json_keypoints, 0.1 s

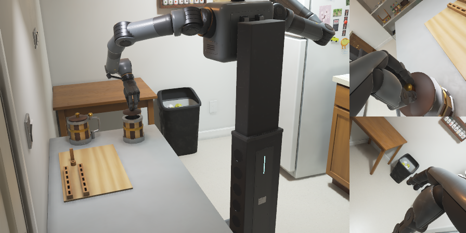R 374 -477 1343, 0 0 -100, 100 0 0, 96, tips 17 -13 122, 29 106 123, 6 107 125, -18 107 121. L 403 392 1003, -1 1 -100, 100 -2 -1, 13, tips 17 -32 123, 25 -60 125, 6 -63 125, -14 -42 56. Base. Camera -1295 1072 1603, 82 -45 -34, -49 -87 -3
{"right": {"points": [373.8, -477.2, 1462.7, 315.7, -477.2, 1342.7, 431.7, -477.2, 1342.7], "thumb": [16.8, -12.7, 121.9], "index": [29.1, 106.0, 123.5], "middle": [5.6, 107.0, 124.6], "ring": [-18.0, 106.8, 121.1]}, "left": {"points": [404.4, 391.6, 1123.4, 420.0, 391.9, 1003.3, 386.7, 392.4, 1003.6], "thumb": [16.9, -31.7, 123.2], "index": [24.7, -60.4, 124.9], "middle": [5.6, -62.6, 124.6], "ring": [-13.5, -42.2, 56.4]}, "base": [0.0, 0.0, 0.000]}

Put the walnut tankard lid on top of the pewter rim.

{"right": {"points": [373.8, -477.4, 1462.6, 315.8, -477.4, 1342.6, 431.8, -477.4, 1342.6]}, "left": {"points": [404.2, 391.8, 1118.2, 413.3, 392.4, 998.1, 393.0, 392.7, 998.3], "thumb": [18.6, -44.3, 119.4], "index": [23.7, -53.6, 122.8], "middle": [5.6, -56.0, 121.6], "ring": [-13.4, -42.3, 56.4]}}
